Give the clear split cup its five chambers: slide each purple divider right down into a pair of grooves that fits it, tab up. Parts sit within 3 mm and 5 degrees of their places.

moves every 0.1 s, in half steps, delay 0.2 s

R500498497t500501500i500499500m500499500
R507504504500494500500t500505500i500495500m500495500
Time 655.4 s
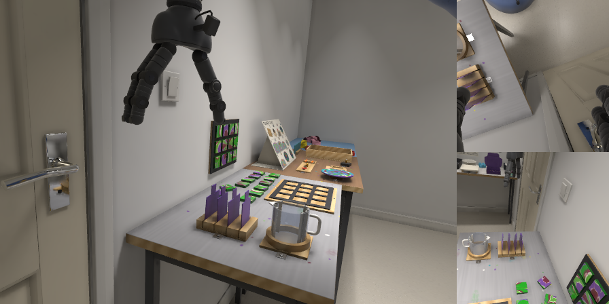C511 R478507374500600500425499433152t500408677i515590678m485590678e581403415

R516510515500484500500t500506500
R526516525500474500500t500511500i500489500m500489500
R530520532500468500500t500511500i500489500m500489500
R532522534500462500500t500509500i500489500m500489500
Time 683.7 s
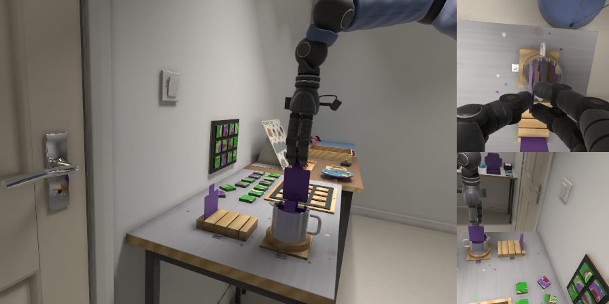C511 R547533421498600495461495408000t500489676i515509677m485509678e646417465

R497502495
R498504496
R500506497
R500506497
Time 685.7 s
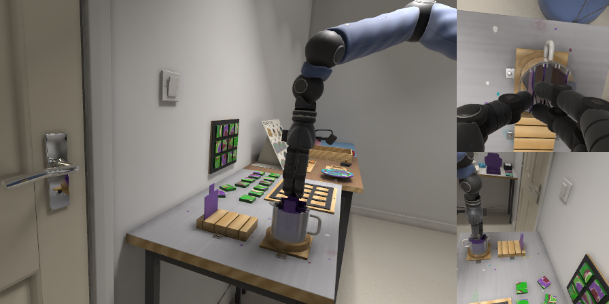C511 R547554421497600494463493407000t500488676i515511677m485510678e640429471

R500484497t500495500i500505500m500506500
Rm500506500
R500494497
Rt500499501i500502501
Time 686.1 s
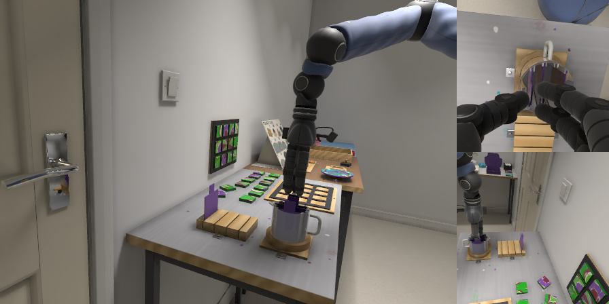C511 R547552421496600494463493407009t500483676i515515677m485514678e641429471

hold
R497496497
R487486499501494501500
R472476504503484500500
R443482513503462500500
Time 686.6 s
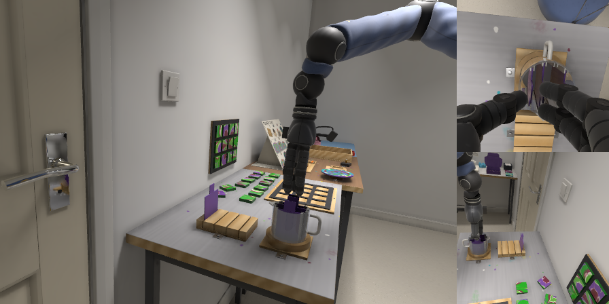C511 R547552421496600494463493407013t500481677i515517678m485518678e641428471

R416494522503442500500e431488476
R406502524503428500500e420486469
R411500522504424501500e423486466
R418500520504422501500e427488465
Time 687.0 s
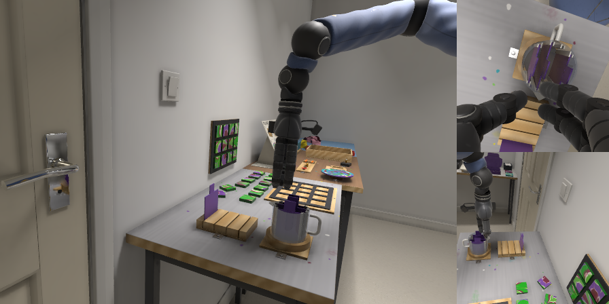C511 R535549424498600494488494401013t500481677i515518678m485518678e632425467

R419498519504420504500e428486460
R419498522504420504500
R416498522506422502500
R411500522506424502500
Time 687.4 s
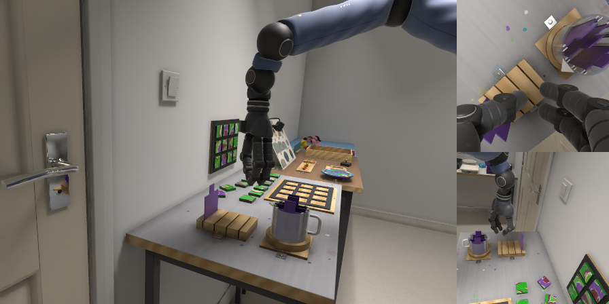C511 R517550430500600496544496410013t500481677i515518678m485518678e616422458

R413502522504430501500e426494450
R429500517503446503500e438498458
R451498510503468503500e459502474
R476498506503486503500e478504489
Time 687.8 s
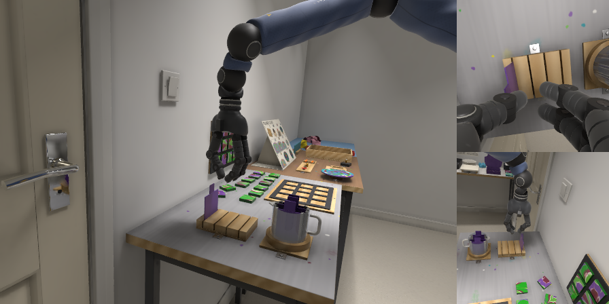C511 R499550435501600499585498447013t500481677i515518678m485518678e599420448

R494498500501496501500
hold
hold
R497516497
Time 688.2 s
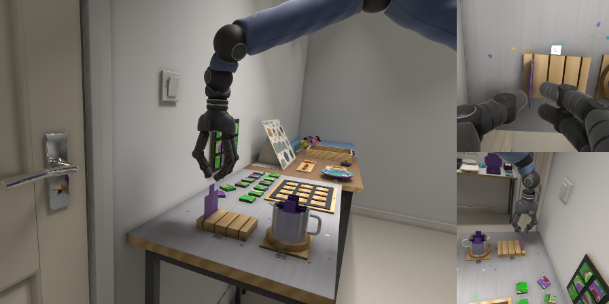C511 R492550437500600500592500460013t500481677i515518678m485518678e594419444

R496534496
R497540497
R497532500
R499518499
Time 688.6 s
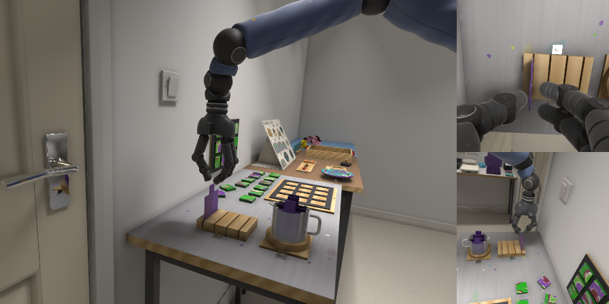C511 R492554437500600500592500460013t500481677i515518678m485518678e593421445

hold
hold
Rt500505500i500495500m500497500
Rt500506500m500496500
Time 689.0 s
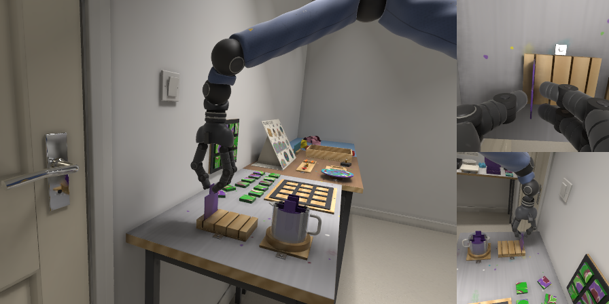C511 R491559437500600500592500460013t500481677i515518678m485518678e591424446

Ri500494500
Rt500506500i500494500m500496501
Rt500505500i500494500m500496500
Ri500495500m500495500
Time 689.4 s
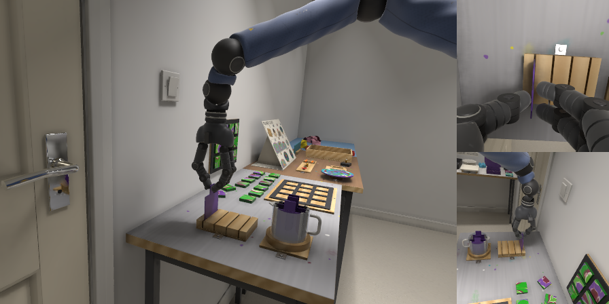C511 R491559437500600500592500460005t500487677i515513678m485515678e591424446

Rt500500499i500499499m500494499
Rt500504498i500496498m500498499
Rt500509496i500493497m500496498
Rt500514494i500490496m500494497
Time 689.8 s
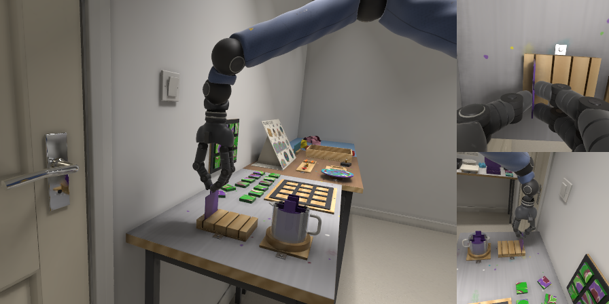C511 R491559437500600500592500460000t500489678i515510679m485511678e591424446

Ri500489496m500492497
hold
hold
R501478496
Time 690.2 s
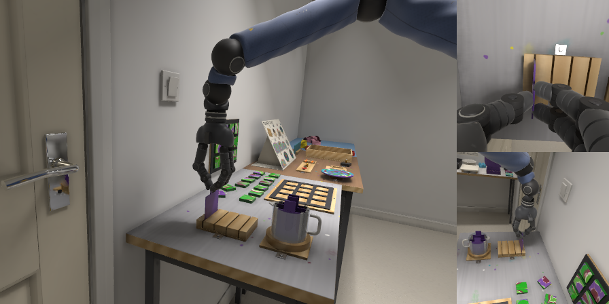C511 R491559437500600500592500460000t500490677i515510679m485510678e591424446

R501454496
R501426496
R501408496e520454478
R500394497e521446470
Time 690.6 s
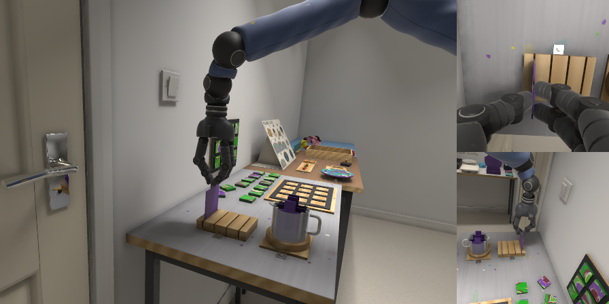C511 R492553437500600500592500460000t500490677i515510679m485510678e593422445

R503392497500502500500e522448472
R522408487499514499500e533460487
R547432477499528499500e547472504
R566462468499548499500e557490526
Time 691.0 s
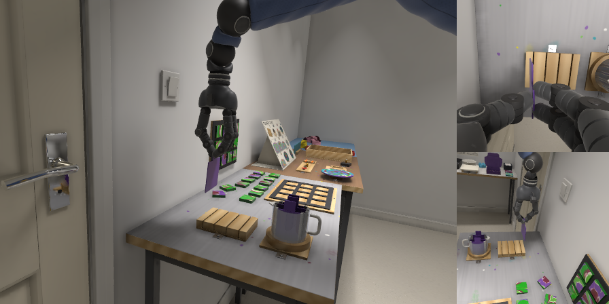C511 R492531436499600500591501459000t500490677i515509679m485511678e598410440

R576484463499566499500e559506542
R577498461497574497500e555518549
R573500463497574497500e552522547
R567500463496574496500e551522542
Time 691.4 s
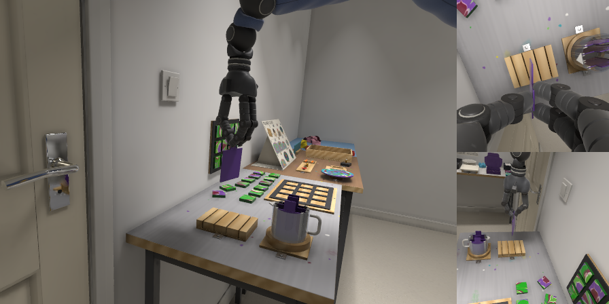C511 R507525430499600499569500427000t500490677i515509679m485511678e611406444

R566498465494574498500e552522541
R569498465497576497500
R573498463497576497500
R578500460497574497500e562524536
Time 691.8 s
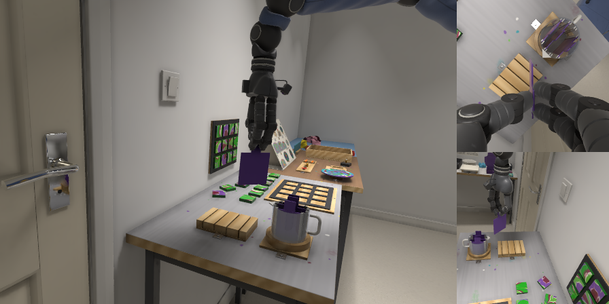C511 R521525423499600496521497402000t500490677i515509679m485511678e623410453

R581502460496570499500e563522532
R573514463496550499500e551524530
R556528470497530497500e530526527
R530538481m500491496e507526519
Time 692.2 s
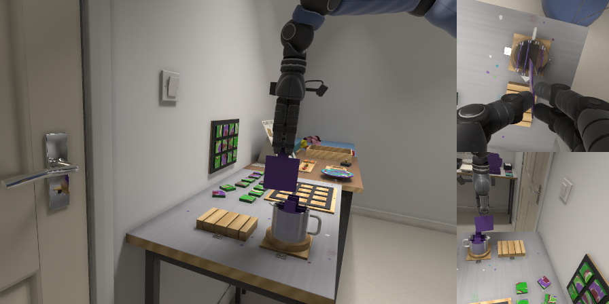C511 R538525415497600496469495405000t500490677i515509679m485511678e637414460

R507532493e497522513
R498518496499500499500e498514509
hold
hold
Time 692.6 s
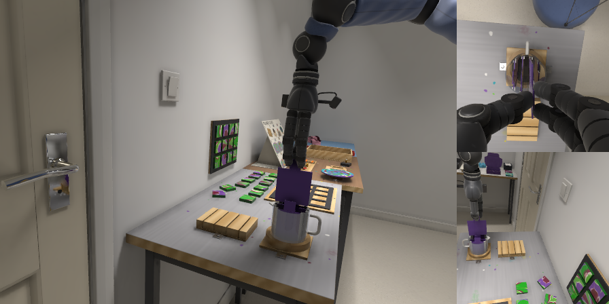C511 R543533413498600495461494408000t500490677i515509679m485511678e640418464

hold
R501500499500508500500
R501502499500514500500
R500504497500512500500
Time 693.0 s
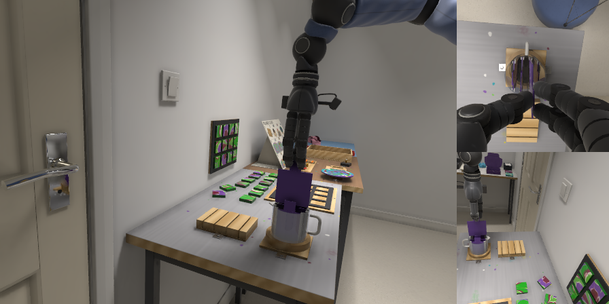C511 R543533413498600494461494408000t500490677i515509679m485511678e640418464

R500504497
R500506497
R500506497
R501508496
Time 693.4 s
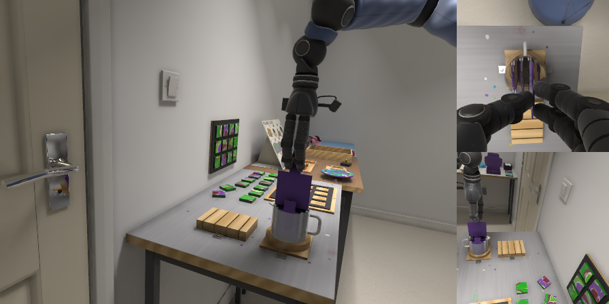C511 R543534413497600494454494411000t500490677i515509679m485511678e640420465

R501508496
R500506497
hold
hold
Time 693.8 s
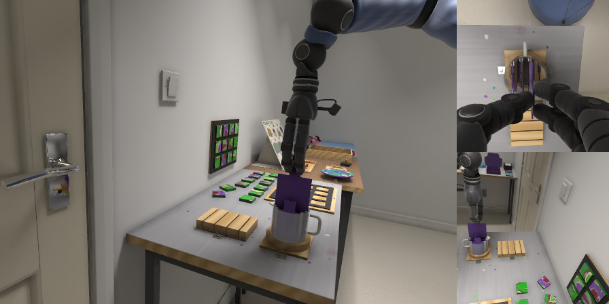C511 R544536413497600494454494411000t500490677i515509679m485511678e639421466

hold
R500512497
R500530497
R500552497e484530515
R500562497500498500500e481534515
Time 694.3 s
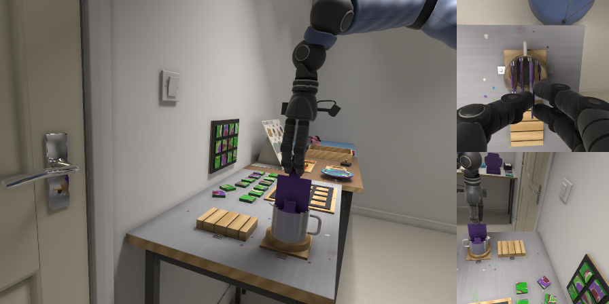C511 R543537413497600494454494411000t500490677i515509679m485511678e639422466

R500560497e483538517
R499548499t500509496i500493497m500493497e488534516
R500528497t500503499i500498499m500498499e495522512
R500512497t500499500i500501500m500501500
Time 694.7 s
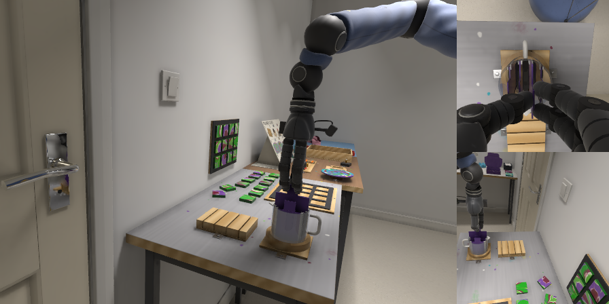C511 R543550413498600494455494411000t500490677i515509679m485511678e634428469

R500498497t500498500i500502500m500502500
R500494497t500496500i500503500m500503500
R500488497t500495500i500504500m500504500
R500486497t500491500i500507500m500506500
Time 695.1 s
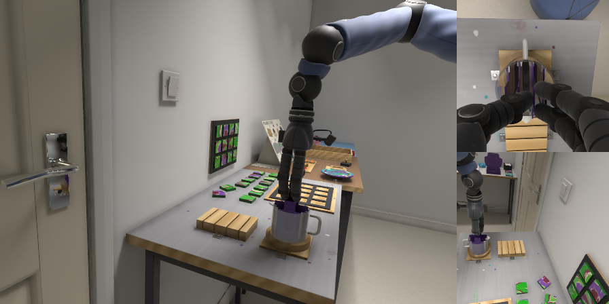C511 R543554413498600494455494411000t500489677i515511679m485512678e633431470

R500488497t500494500m500503500
Ri500503499m500502500
hold
hold
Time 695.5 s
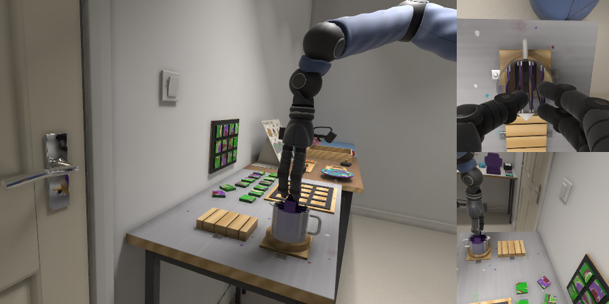C511 R543552413497600494455494411013t500481677i515517679m485517678e634430469

R500482497
R498464493t500496500i500504500m500504500
R495442482t500488500i500513500m500512500e507466483
R491432468504498498500t500480500i500521500m500520500
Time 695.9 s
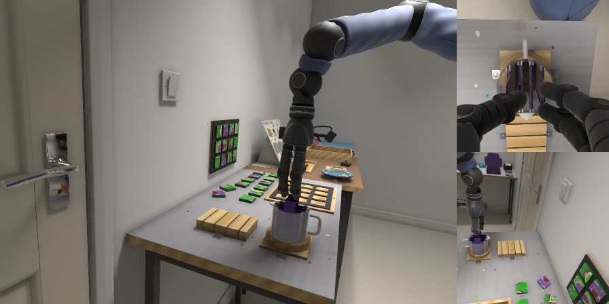C511 R543551413497600494455494411014t500481677i515517678m485518678e634429469

R485432454507494498500t500475500i500526500m500526500
R481444446508490497500t500477500i500523500m500524500
R483458456507492495500
R490472469
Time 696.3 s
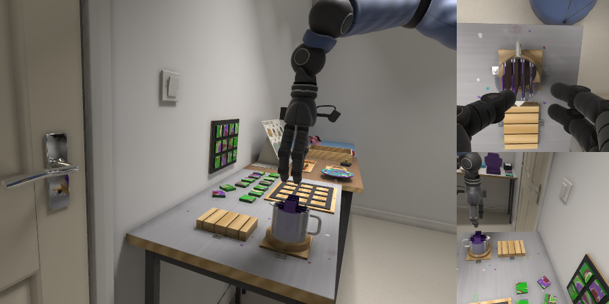C511 R542538407498600497457496410050t500463677i515535678m485535679e632420463

R496486483501498499500
hold
R500498497
hold
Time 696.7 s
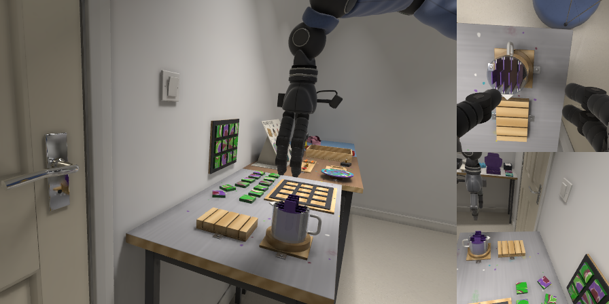C511 R539532401500600500460500408079t500448677i515550678m485550678e627414458

hold
hold
hold
hold
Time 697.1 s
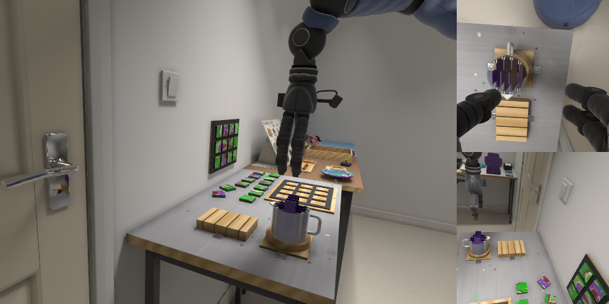C511 R539532401500600500461500408080t500448677i515550678m485551678e626414458

hold
hold
hold
hold
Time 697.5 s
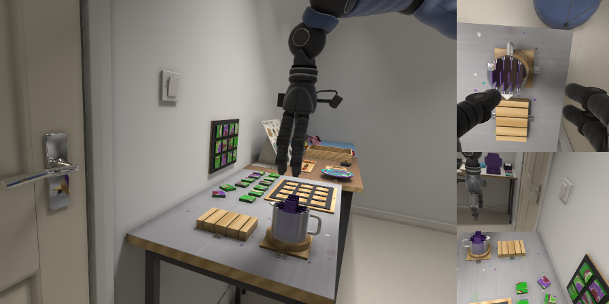C511 R539532401500600500461500408080t500448677i515550678m485551678e626414458

hold
hold
hold
hold
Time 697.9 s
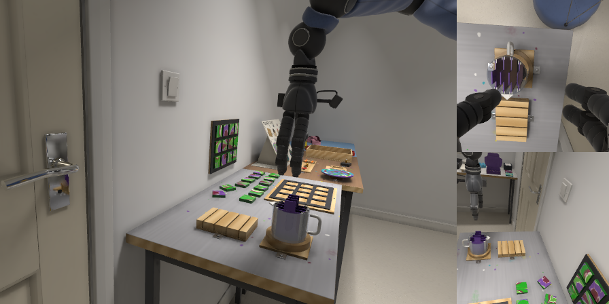C511 R539532401500600500461500408080t500448677i515550678m485551678e626414458

done
